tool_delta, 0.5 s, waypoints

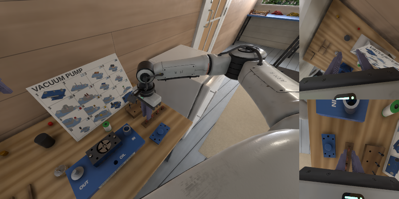R -15 464 332, 0 100 0, -72 0 69, 18. L -454 224 226, 0 100 0, -1 0 100, 54. Base. Camera 1311, 0 72 70, 100 0 0

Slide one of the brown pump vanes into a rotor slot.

R500494528 L500500500500500500500 B500500500
